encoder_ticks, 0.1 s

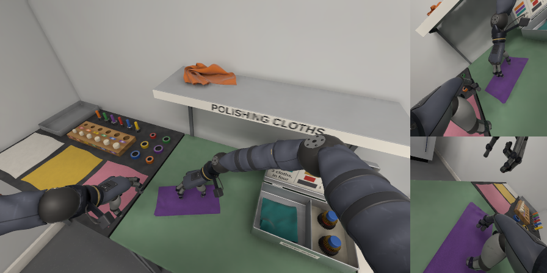R joints 78 8 -127 65 -30 25 102, 510 54 38, 0 5 -100, -3 100 5, 70, tips 15 5 124, 24 89 125, 6 90 126, -10 40 66, -22 39 60. L joints 90 77 -124 132 25 -36 62, 415 242 173, 8 -4 -100, -90 43 -9, 71, tips 15 -4 124, 24 -90 125, 6 -90 125, -10 -40 66, -21 -39 59. Torso joints 804. Head 0 43. Camera 133 0 721, 73 0 -68, 0 -100 0
2937,2138,603,2790,1703,2331,3213,70,15,5,124,24,89,125,6,90,126,-10,40,66,-22,39,60,3075,2924,636,3555,2337,1634,2755,71,15,-4,124,24,-90,125,6,-90,125,-10,-40,66,-21,-39,59,804,2048,2537

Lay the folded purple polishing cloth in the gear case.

2934,2126,606,2778,1688,2338,3228,70,15,5,124,24,90,125,6,90,125,-10,40,66,-22,39,60,3074,2924,636,3555,2336,1634,2756,71,15,-4,125,24,-90,125,6,-90,125,-10,-41,66,-21,-39,59,804,2048,2537
